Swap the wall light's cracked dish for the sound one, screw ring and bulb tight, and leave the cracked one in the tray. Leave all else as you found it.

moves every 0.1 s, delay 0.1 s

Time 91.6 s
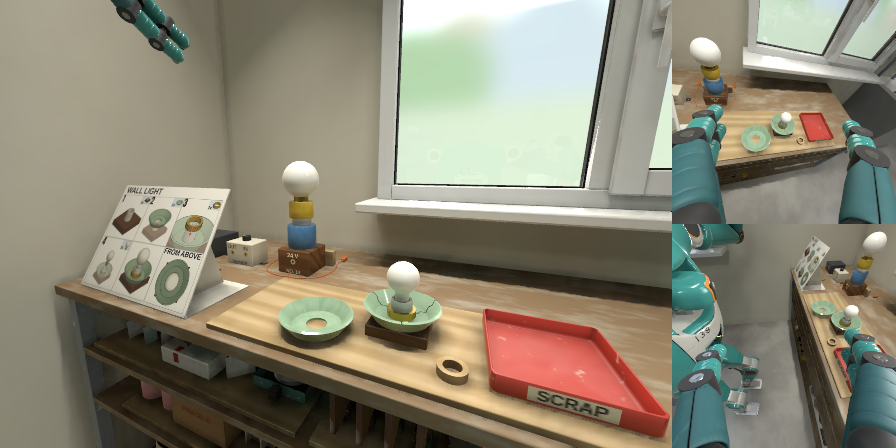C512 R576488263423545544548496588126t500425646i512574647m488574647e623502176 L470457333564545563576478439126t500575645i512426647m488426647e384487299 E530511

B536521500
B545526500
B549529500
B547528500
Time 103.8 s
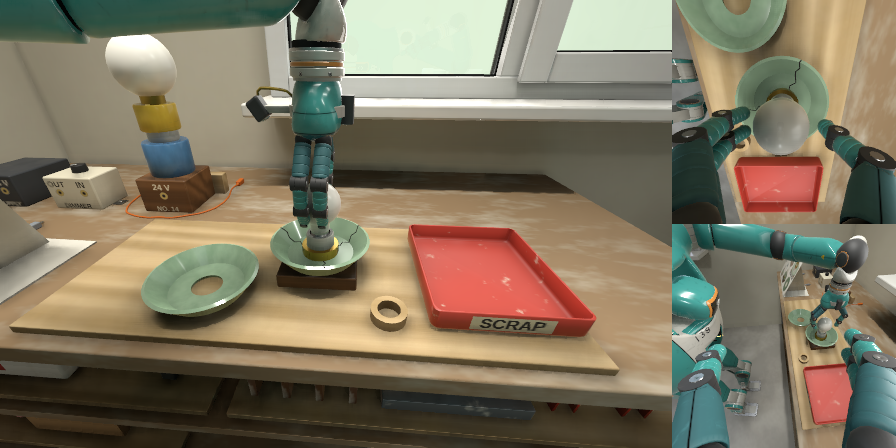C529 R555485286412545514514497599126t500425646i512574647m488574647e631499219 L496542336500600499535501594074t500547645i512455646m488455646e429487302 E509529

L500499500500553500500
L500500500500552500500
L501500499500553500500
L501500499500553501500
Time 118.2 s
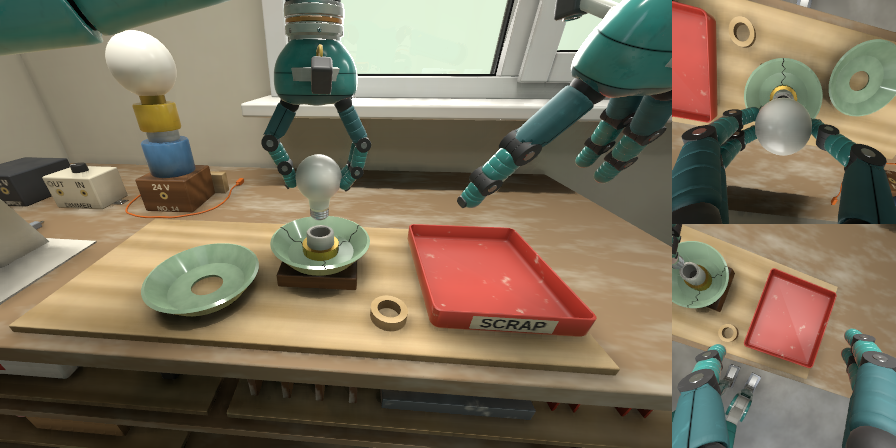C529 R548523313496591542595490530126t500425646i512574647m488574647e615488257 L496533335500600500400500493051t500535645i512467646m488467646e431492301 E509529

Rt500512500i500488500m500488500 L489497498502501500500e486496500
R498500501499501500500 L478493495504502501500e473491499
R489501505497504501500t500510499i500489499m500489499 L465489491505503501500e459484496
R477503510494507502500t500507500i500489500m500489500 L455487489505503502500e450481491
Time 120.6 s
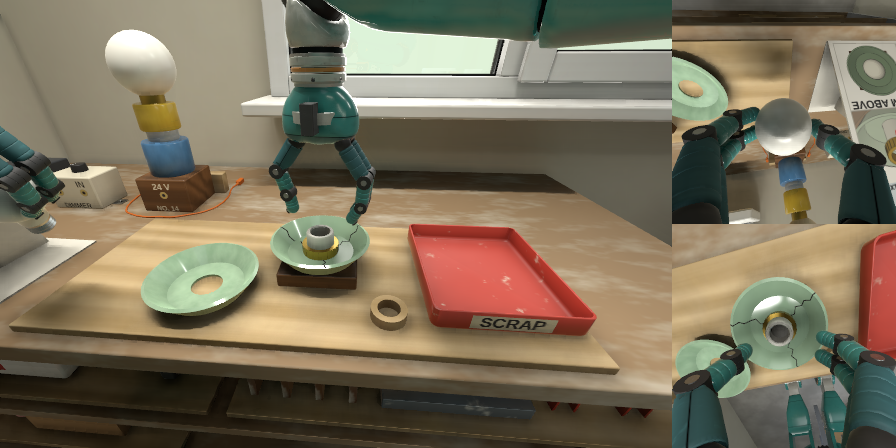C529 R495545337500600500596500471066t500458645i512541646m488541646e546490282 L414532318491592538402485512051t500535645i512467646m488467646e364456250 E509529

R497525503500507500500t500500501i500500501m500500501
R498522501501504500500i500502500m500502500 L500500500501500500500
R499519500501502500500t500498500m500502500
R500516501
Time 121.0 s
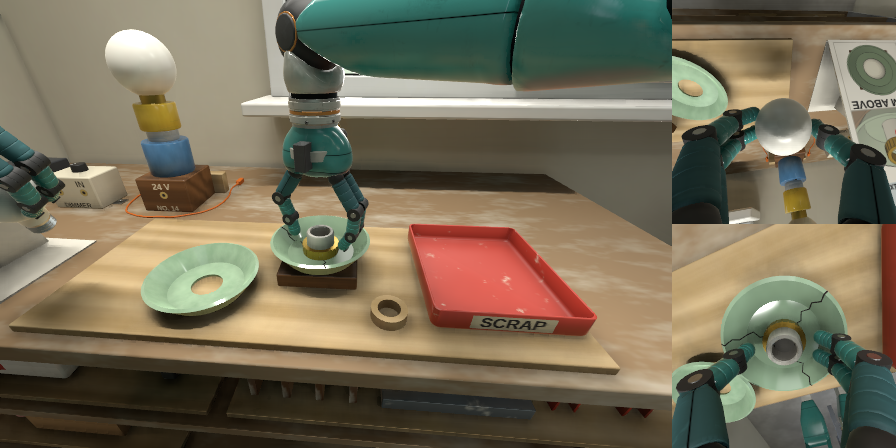C529 R494555337500600500593500464065t500458646i512540647m488540647e542493280 L414532318491592539402485512051t500535645i512467646m488467646e364456250 E509529

R500509500
hold
R500500500
hold
Rt500504500i500496500m500496500
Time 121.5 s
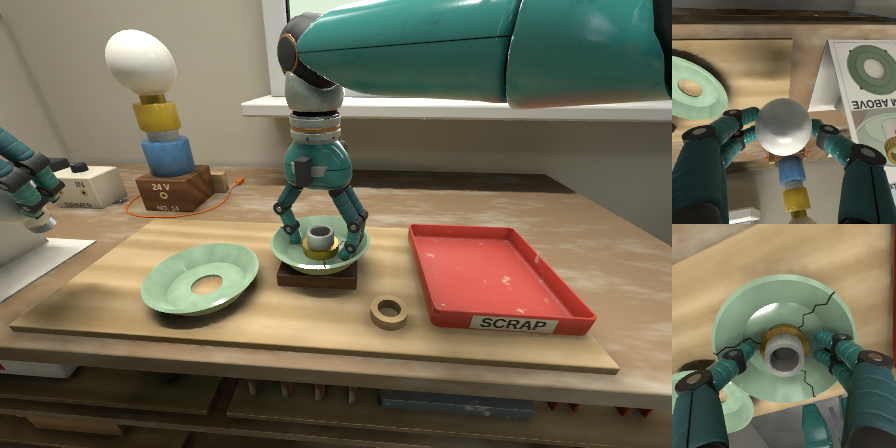C529 R494557337500600500593500464065t500458645i512541646m488541646e542494280 L414532318491592539402485512051t500535645i512467646m488467646e364456250 E509529

Rt500512500i500488500m500488500
Rt500512500i500488500
Rt500512500i500488500m500488500
R500500500500498500500t500502500i500499500m500499500
R500501500500490501500t500509498i500493499m500495499
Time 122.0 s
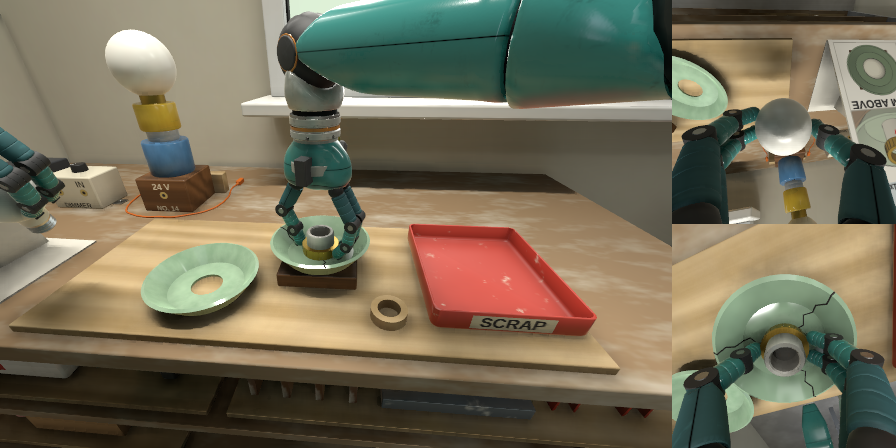C529 R494557337500600500593500464047t500467646i512532647m488531647e542494280 L414532318491592539402485512051t500535645i512467646m488467646e364456250 E509529

R500501500499480501500t500517495i500487497m500489497e501495501
R500502500499464500500t500519494i500485496m500487497
R501502501500450500500t500521494i500483496m500485497
R501501500500444500500
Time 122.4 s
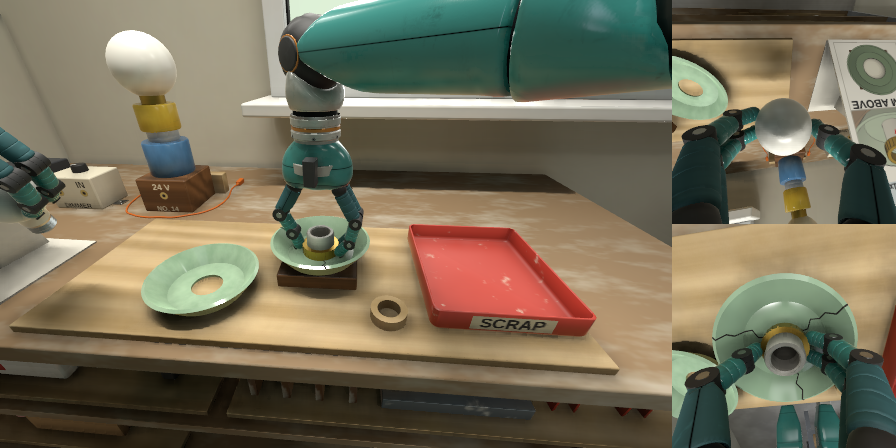C529 R494557337500600500600500505045t500469645i512531646m488531646e542493281 L414532318491592539402485512051t500535645i512467646m488467646e364456250 E509529

R501501500500444500500
R501501501500443500500
R501501501499443500500e502495502
R501501500499442501500
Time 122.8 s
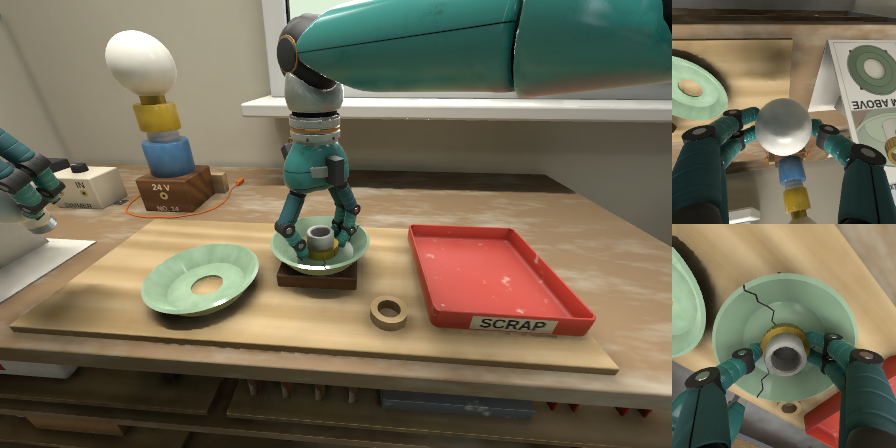C529 R494557337501600500561500579045t500469645i512531646m488531646e542491281 L414532317491592539402485512051t500535645i512467646m488467646e364456250 E509529

R500501500500443501500
R500501500500444500500
R500501500499443500500
R500501500499443500500e499494500
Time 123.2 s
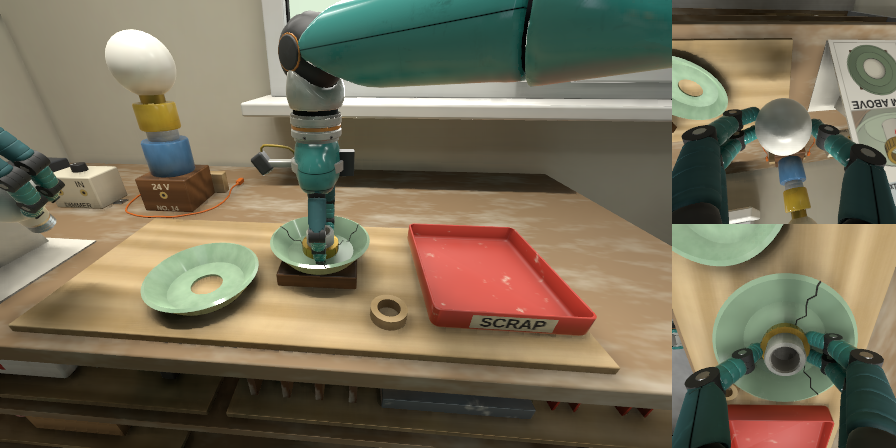C529 R494557337500600500479500598045t500469645i512531646m488531646e544490282 L414532318491592539402485512051t500535645i512467646m488467646e364456250 E509529

R500501500499444500500
R500501500499444500500
R500501500499443500500
R500501500500443500500
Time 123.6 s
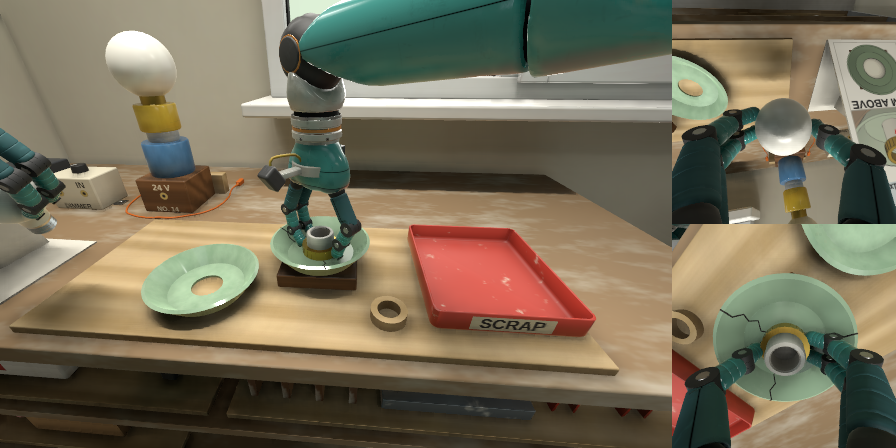C529 R494557337500600500412500547045t500469645i512531646m488531646e543489282 L414532318491592539402485512051t500535645i512467646m488467646e364456250 E509529

R500501500500444500500
R500501500499444500500
R500501500499443499500e499495501
R500501499500442500500
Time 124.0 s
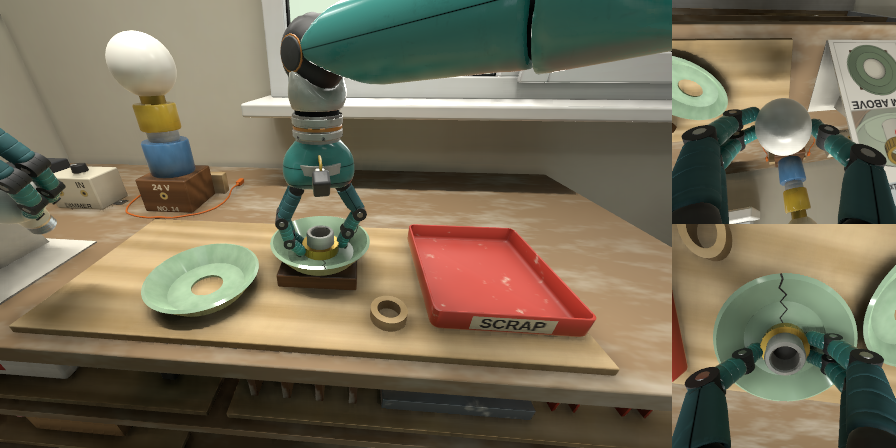C529 R494557338500600500406500465045t500469645i512531646m488531646e544488282 L414532318491592539402485512051t500535645i512467646m488467646e364456250 E509529

R500501499500443500500
R500501499500443499500
R500501499500443499500
R501501499499444500500
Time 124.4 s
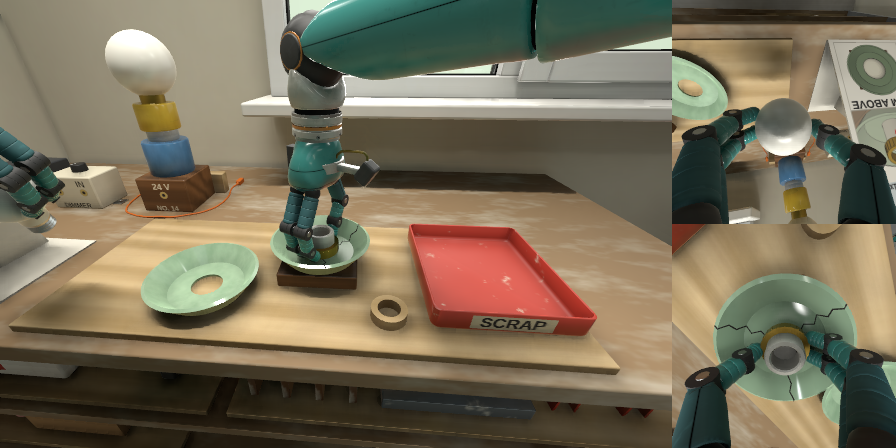C529 R494556338500600501467501406045t500469645i512531646m488531646e544487283 L414532318491592539402485512051t500535645i512467646m488467646e364456250 E509529

R501501500499445500500e498496500
R501501500500455500500
R501501499500467500500
R501502500500482499500
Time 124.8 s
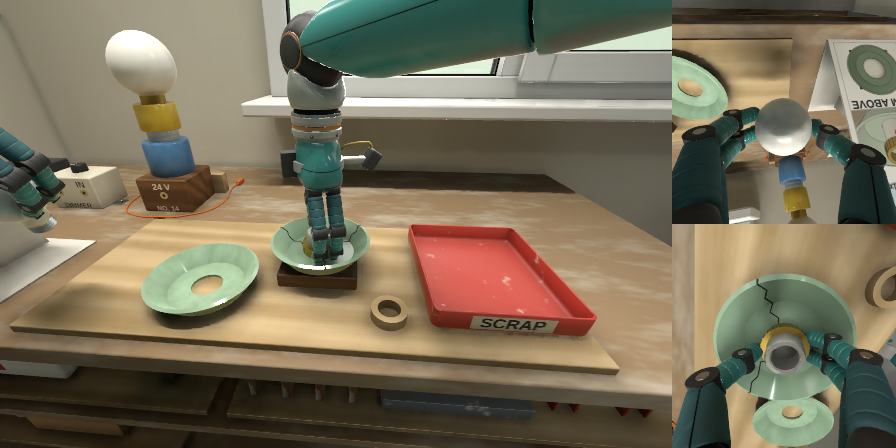C529 R494556338499600500539500408045t500469645i512531646m488531646e544486283 L414532318491592539402485512051t500535645i512467646m488467646e364456250 E509529

hold
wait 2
R501501500t500510498i500492499m500492499
R501500500t500499500i500499500m500499500
R501500500500502500500t500499500i500501500m500501500
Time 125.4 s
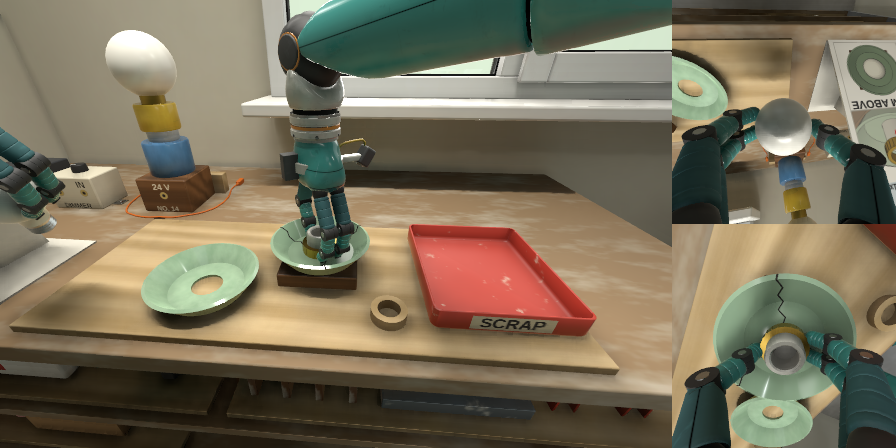C529 R494556338500600500549500413045t500468645i512531646m488531647e543486283 L414532318491592539402485512051t500535645i512467646m488467646e364456250 E509529

R501500500500506500500t500498500i500503500m500503500
R501501500500517500500t500497500i500504500m500504500
R500501500500528500500t500492500i500508500m500508500
R500500500500541500500t500490500m500508500
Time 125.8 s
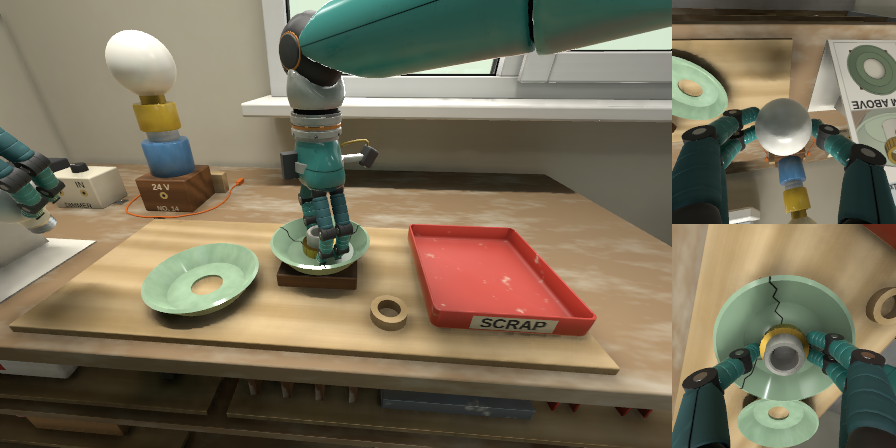C529 R494557338500600500532500405052t500465645i512534647m488534647e543486283 L414532318491592539402485512051t500535645i512467646m488467646e364456250 E509529

R500499500501550500500t500493500i500506500e501499500
R500500500501554500500t500498500
R500500500500554500500
R500501499500554500500
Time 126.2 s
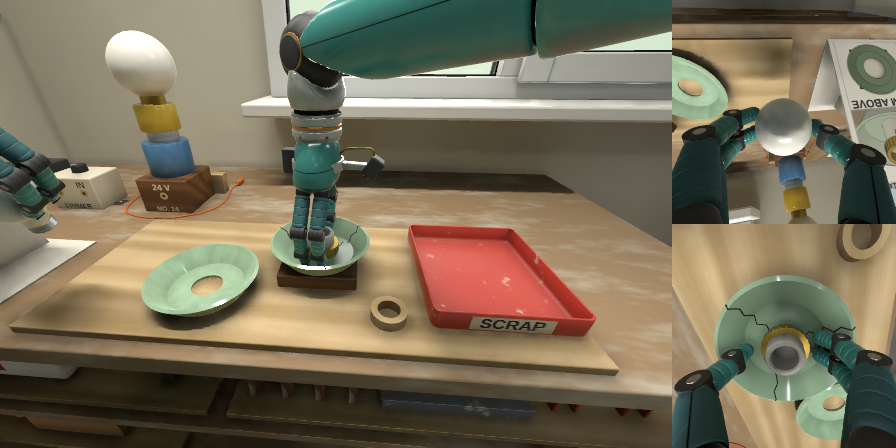C529 R494557338500600501458500409066t500457645i512541647m488541647e544487282 L414532318491592539402485512051t500535645i512467646m488467646e364456250 E509529

R500500499500554500500
R500500500500554500500e500500500
R500500500500555500500
R500500500500555500500
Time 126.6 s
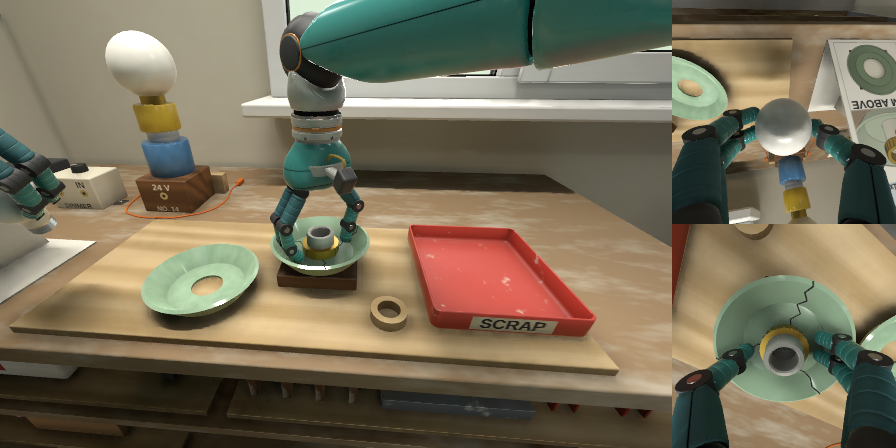C529 R494557337500600500405500470066t500458646i512541647m488541647e544488282 L414532317491592539402485512051t500535645i512467646m488467646e364456250 E509529

R500501499500554500500
R500500500500554500500
R500500500500554500500e499500500
R500500500500555499500
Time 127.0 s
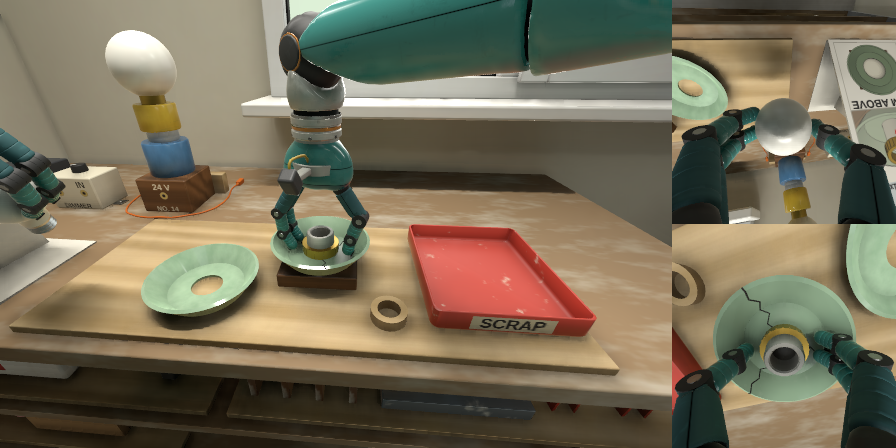C529 R494557337500600500413500550066t500458646i512541647m488541647e543489282 L414532318491592539402485512051t500535645i512467646m488467646e364456250 E509529

R500500500500555499500
R499501499501554500500
R500500499501555500500
R500500500500555500500
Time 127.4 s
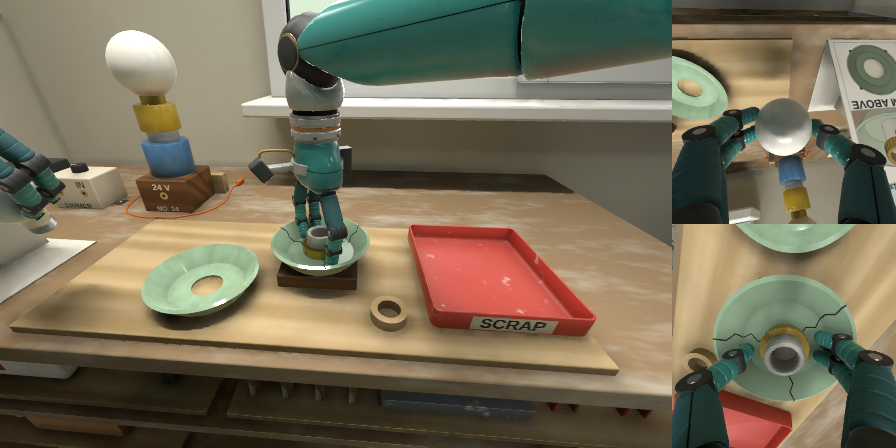C529 R494557337500600500478500598066t500458646i512541647m488541647e543490281 L414532318491592539402485512051t500535645i512467646m488467646e364456250 E509529

R499500500500555500500e499500500
R499500500500554500500
R500500501501555500500
R499500500501554500500
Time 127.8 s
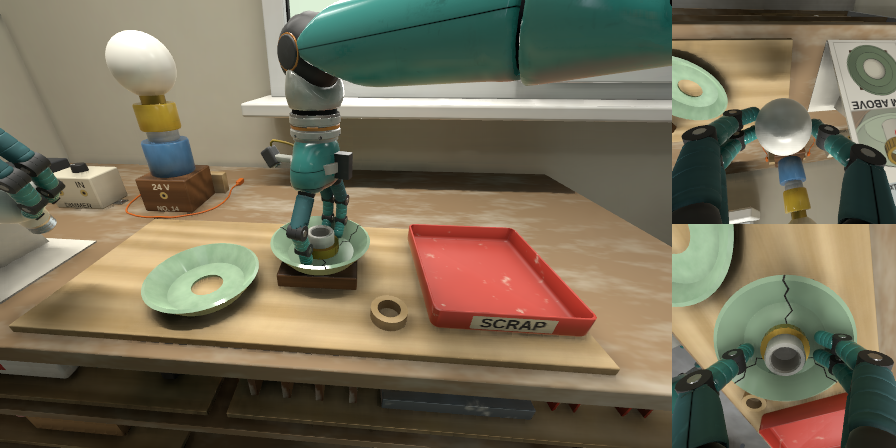C529 R494556337500600499558500582066t500458646i512541647m488541647e543491281 L414532318491592539402485512051t500535645i512467646m488467646e364456250 E509529

R500500500500553500500
R500500500500545500500
R500500500500533500500
R500500500500517500500
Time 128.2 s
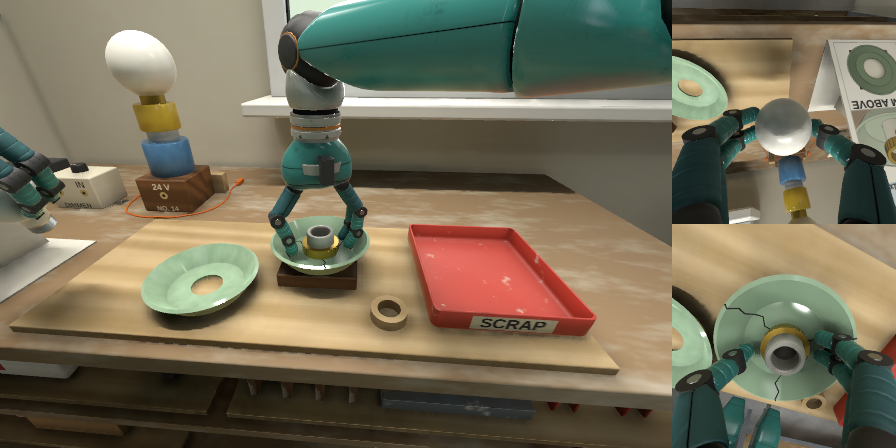C529 R494557337500600500597500523066t500458646i512541647m488541647e542493281 L414532318491592539402485512051t500535645i512467646m488467646e364456250 E509529

R500500500500506500500
Re500496501
hold
hold
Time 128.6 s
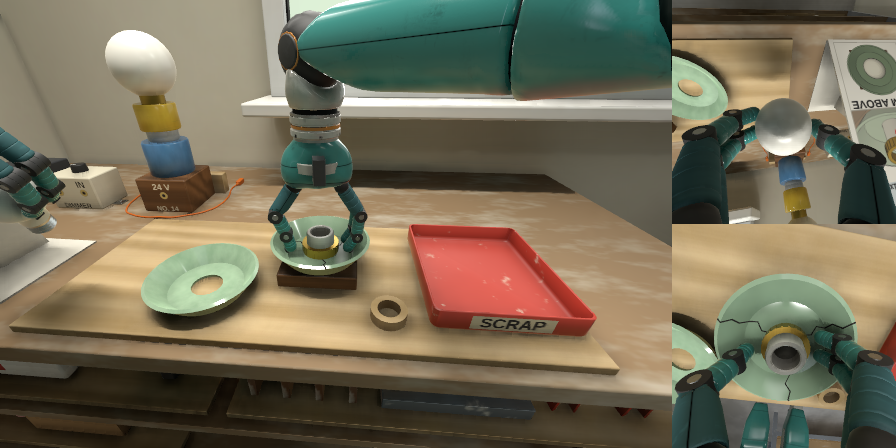C529 R493556337500600500599500513066t500458646i512541647m488541647e542492281 L414532318491592539402485512051t500535645i512467646m488467646e364456250 E509529

Rt500504500i500496500m500496500
Rt500512500i500488500m500488500
Rt500512500i500488500m500488500
Rt500512500i500488500m500488500
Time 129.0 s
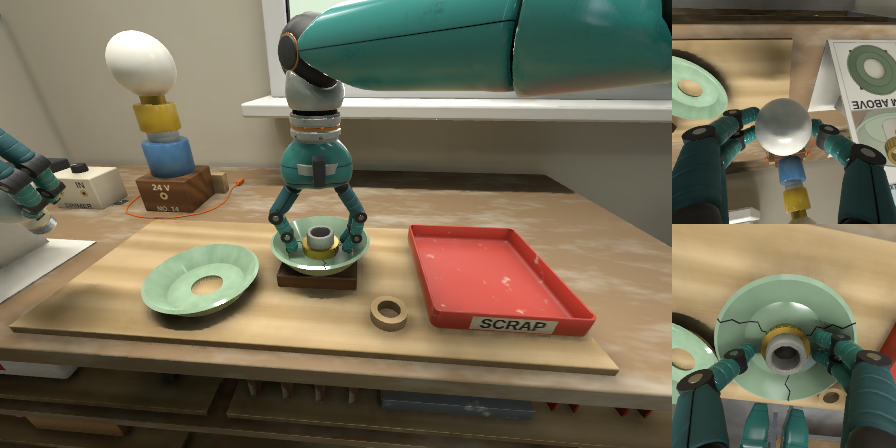C529 R493557337500600500599501513053t500464646i512535647m488535647e542492281 L414532318491592539402485512051t500535645i512467646m488467646e364456250 E509529

Rt500502500i500499500m500499500
Rt500508498i500495499m500494499
Rt500516495i500489497m500488497
Rt500519494i500485496m500485496
R500500500500498500500
R501500500500490500500t500520494i500484496m500483496
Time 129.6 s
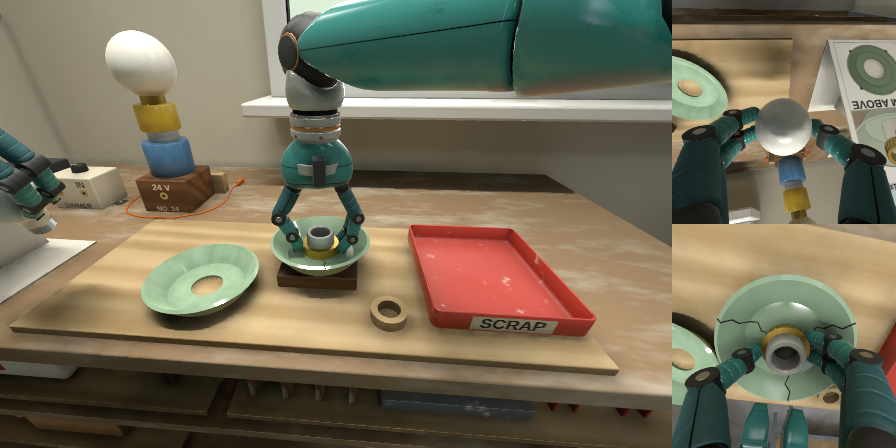C529 R494557337500600500599500513045t500469645i512531646m488532647e542492281 L414532318491592539402485512051t500535645i512467646m488467646e364456250 E509529

R501501500500479500500
R501501500500464500500
R501501500500451500500
R501501500500445500500
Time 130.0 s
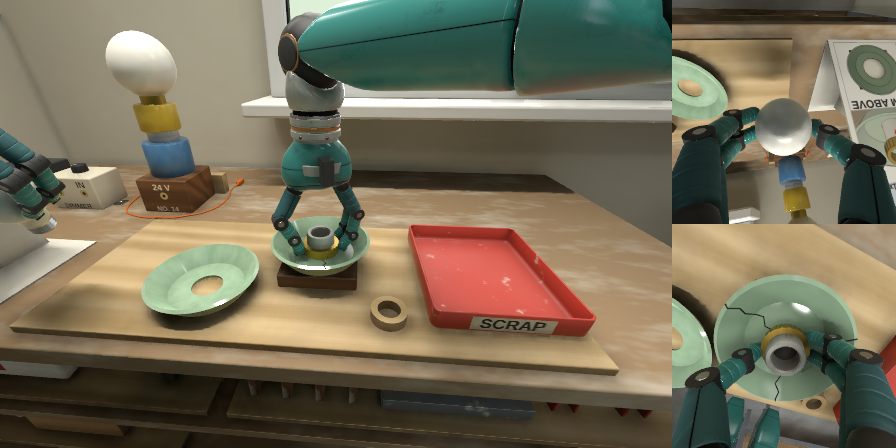C529 R494557337500600500585500552045t500469645i512531646m488531647e542492281 L414532318491592539402485512051t500535645i512467646m488467646e364456250 E509529

R501501500500444500500
R501501500500444500500e503495502
R501501500500444500500
R501501500500443500500
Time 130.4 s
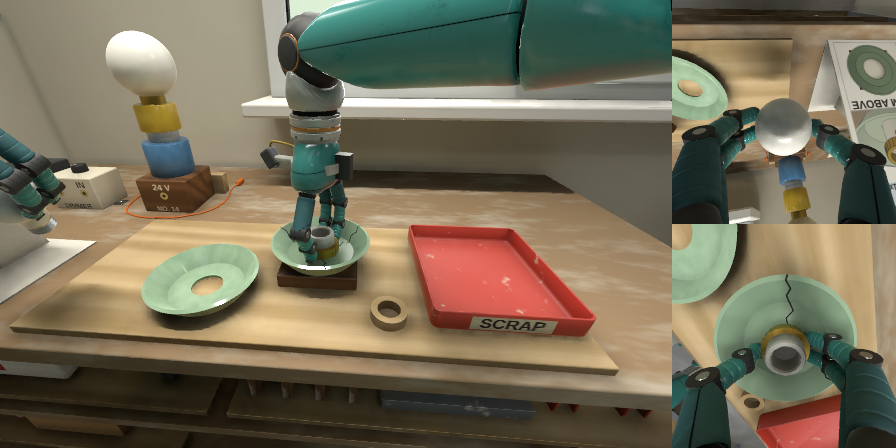C529 R494557337500600500516500599045t500469645i512531646m488531647e543490282 L414532318491592539402485512051t500535645i512467646m488467646e364456250 E509529

R501501501499444500500
R501501501499444500500
R501501501500444500500
R500501501500444500500
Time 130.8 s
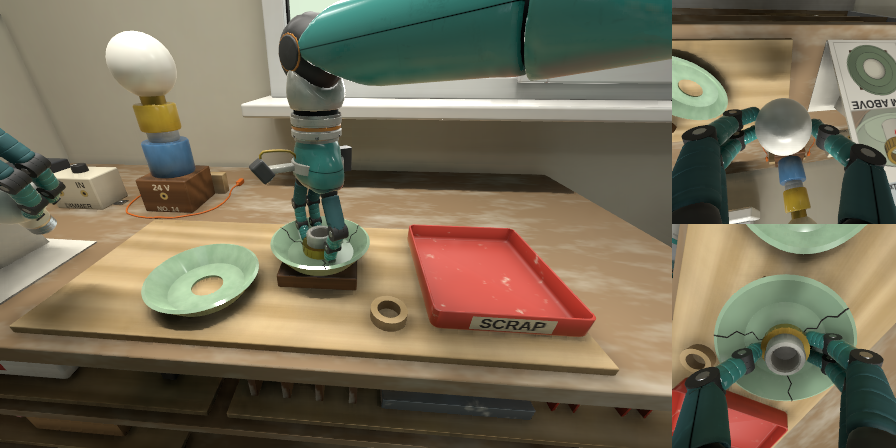C529 R494557337500600500436500577045t500469645i512531646m488531646e544489282 L414532318491592539402485512051t500535645i512467646m488467646e364456250 E509529

R500501501500445500500e501495502
R500501500500444500500
R500501500499444500500
R500501501499443500500
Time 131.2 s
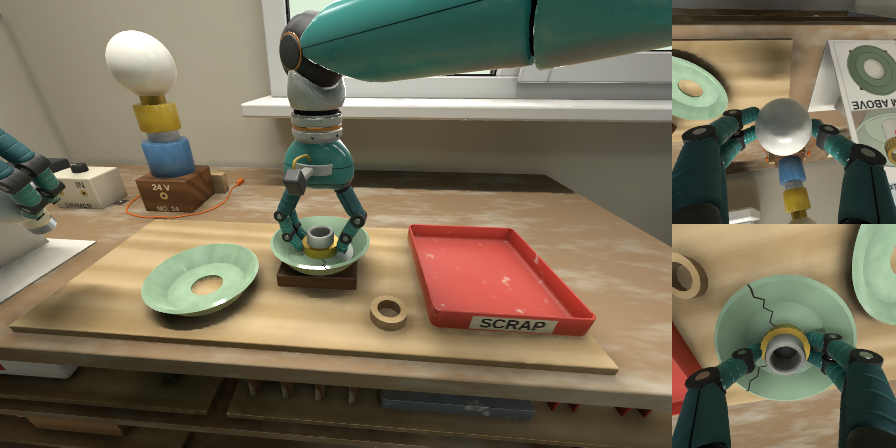C529 R494556337500600501400500503045t500469645i512531646m488531646e544488283 L414532318491592539402485512051t500535645i512467646m488467646e364456250 E509529

R500501500500443500500
R500501500500444500500
R500501500499444500500
R500501500499444500500e498495501
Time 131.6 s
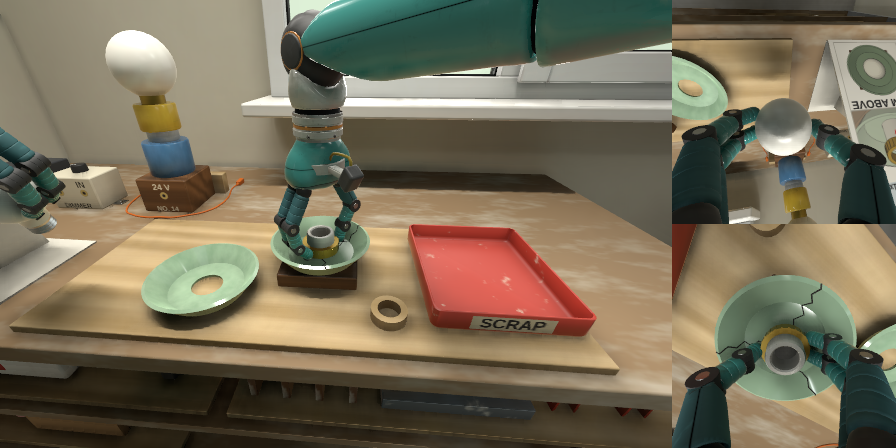C529 R494556338500600500432500426045t500469645i512531646m488531646e544487282 L414532318491592539402485512051t500535645i512467646m488467646e364456250 E509529

R500501500500444500500
R500501499500444500500
R500501499500446500500
R500501499500455500500
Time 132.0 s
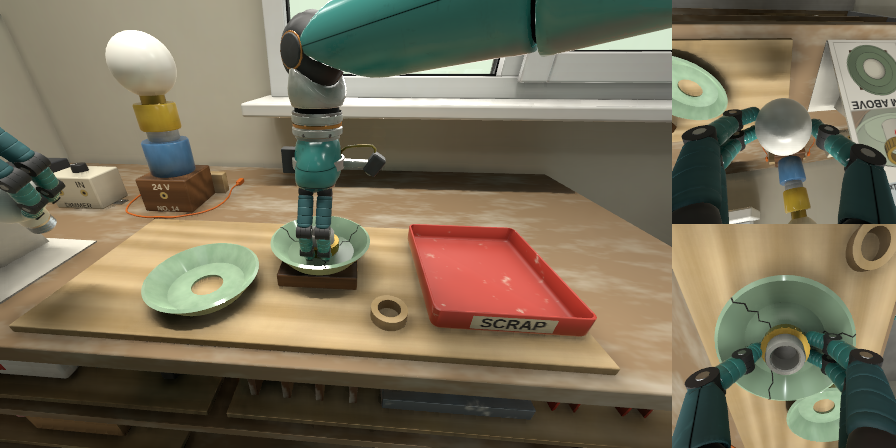C529 R494556338500600500511500401045t500469645i512530646m488531646e544486283 L414532318491592539402485512051t500535645i512467646m488467646e364456250 E509529

R500501499500468500500
R500501499499482500500
hold
R500501500500499500500
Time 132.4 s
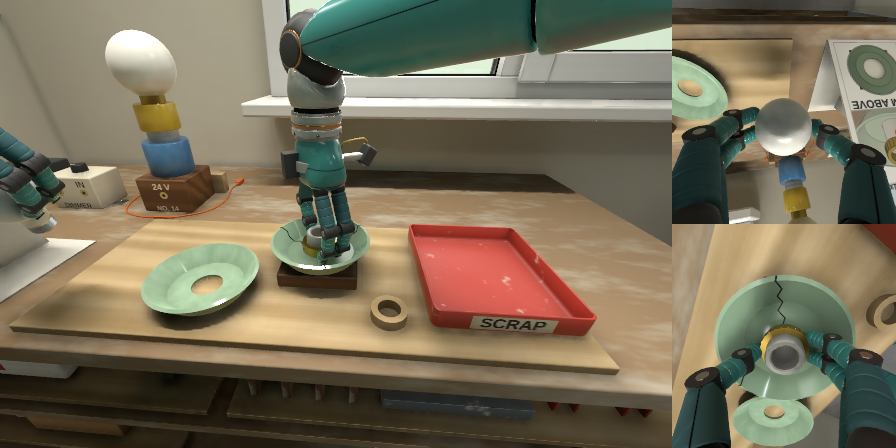C529 R494556338500600500550500413045t500469645i512530646m488531646e543486283 L414532318491592539402485512051t500535645i512467646m488467646e364456250 E509529

hold
Rt500516496i500489498m500487497
Rt500505499i500496499m500496499
R501500499t500499500i500501500m500501500
R501500499500503500500t500498500i500502500m500502500
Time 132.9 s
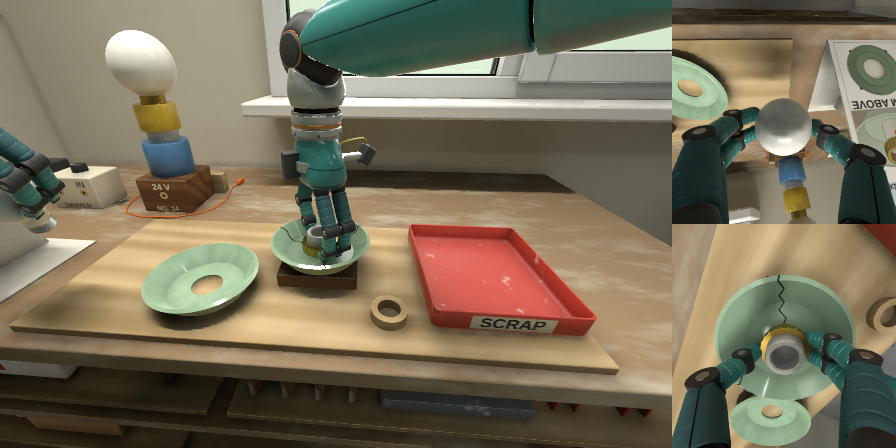C529 R494556338500600500550500413046t500468645i512531646m488532646e544486283 L414532318491592539402485512051t500535645i512467646m488467646e364456250 E509529

R500501500500506500500t500497500i500503500m500503500
R500500500500516500500t500497500i500505500m500505500
R499500500500528500500t500491500i500508500m500508500e498497500
R500500500500541500500t500493500i500507500
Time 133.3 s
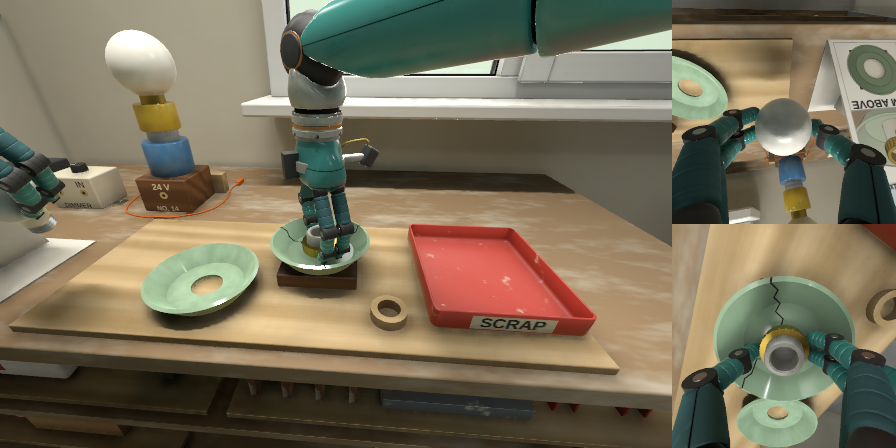C529 R494556337499600500533500406053t500464645i512534646m488535646e544486283 L414532318491592539402485512051t500535645i512467646m488467646e364456250 E509529

R500500500500550500500i500505500
R500501500500554500500
R500500500500554500500
R500500500500554499500
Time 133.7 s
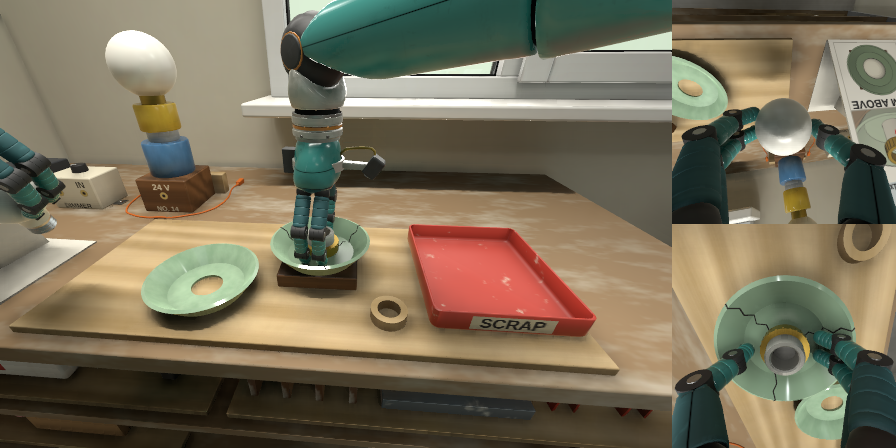C529 R494556338499600500460500408065t500458645i512540646m488541646e544487283 L414532318491592539402485512051t500535645i512467646m488467646e364456250 E509529

R500500499500555500500e500500500
R500500499500555500500
R501500500500555500500
R500501499500554500500
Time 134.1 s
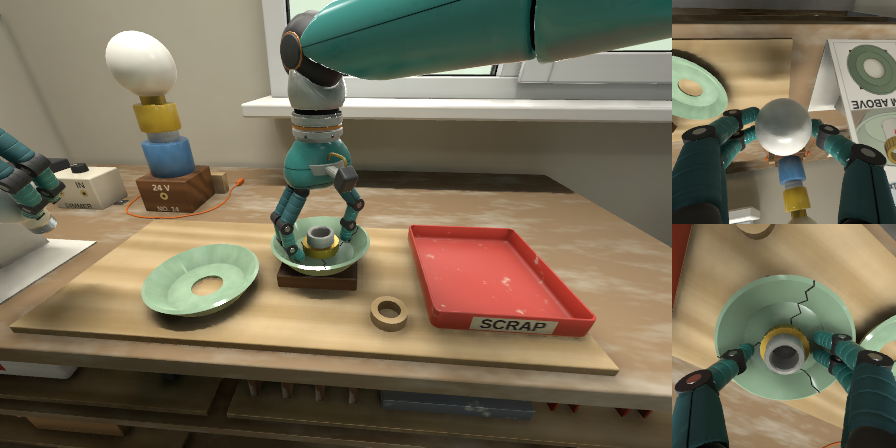C529 R494556337500600500405500468065t500458645i512540646m488541646e544488282 L414532318491592539402485512051t500535645i512467646m488467646e364456250 E509529

R500500500500554500500
R500500500500555500500e500500501
R500500499500555499500
R500499500500554499500
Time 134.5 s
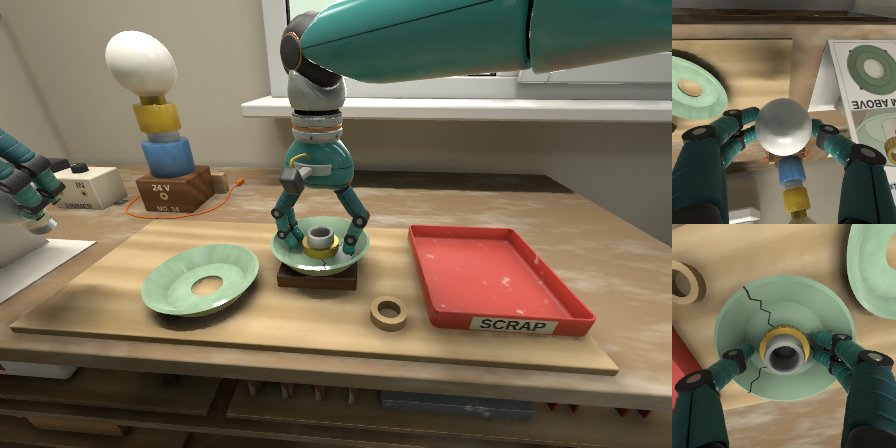C529 R494557337500600500413500549065t500458645i512540646m488541646e544488282 L414532317491592539402485512051t500535645i512467646m488467646e364456250 E509529

R499500500501554500500
R500501500501554500500
R500500500500554500500
R500500500500555500500e500501500
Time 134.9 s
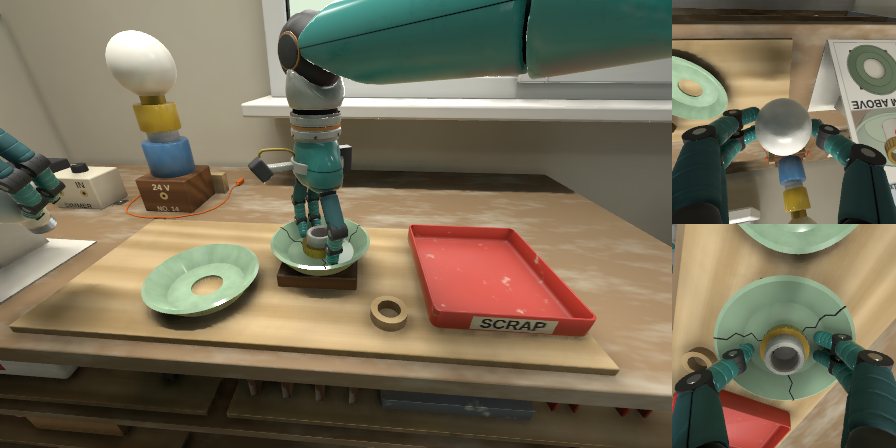C529 R494556337500600500477500597065t500458645i512540646m488541646e543490282 L414532318491592539402485512051t500535645i512467646m488467646e364456250 E509529

R499500500500555500500
R499500500501554500500
R499500500501555500500
R500500500500555500500
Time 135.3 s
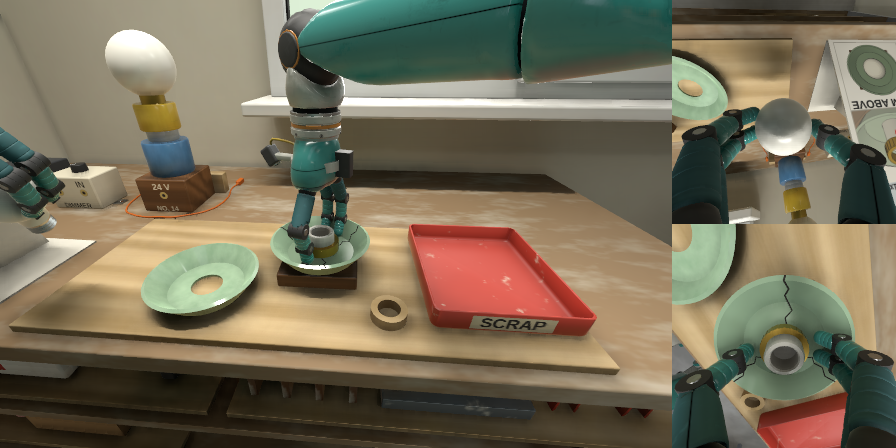C529 R494556337500600500556500583065t500458645i512540646m488541646e543491281 L414532318491592539402485512051t500535645i512467646m488467646e364456250 E509529

R500500500500553500500e498500499
R500500500500544500500
R500500501500532500500
R500501500500518500500
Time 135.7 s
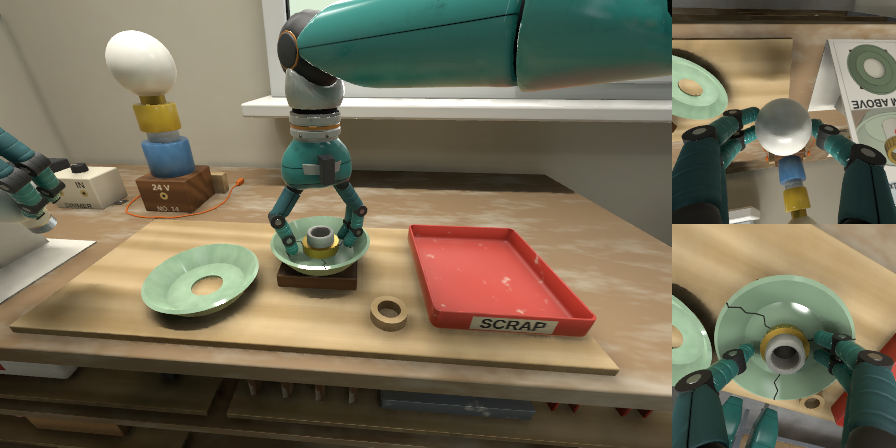C529 R494556337500600500597500525065t500458645i512540646m488541646e542492281 L414532318491592539402485512051t500535645i512467646m488467646e364456250 E509529

hold
hold
hold
Rt500509500i500492500m500492500
Rt500512500i500488500m500488500
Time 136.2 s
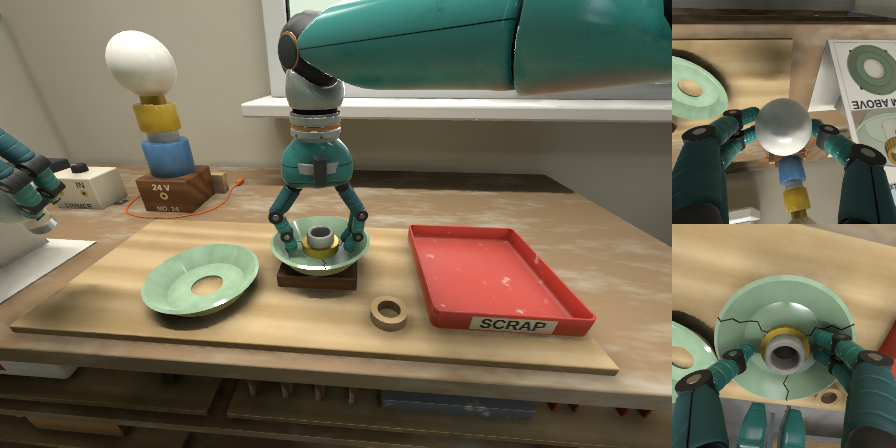C529 R494556337500600500599500515065t500458645i512540646m488541646e542492281 L414532318491592539402485512051t500535645i512467646m488467646e364456250 E509529

Rt500512500i500488500m500488500
Rt500511500i500489500m500489500
Rt500504499i500498500m500499500
Rt500512497i500493498m500493498
